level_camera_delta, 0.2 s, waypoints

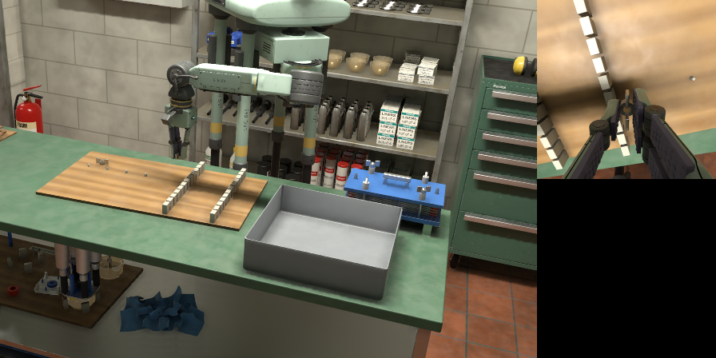R -214 753 1792, -1 100 0, -89 -1 46, 14. Base. Camera 870, 3 42 91, 100 -7 0

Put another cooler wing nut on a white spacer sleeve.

R608466440500460499495 B500500500
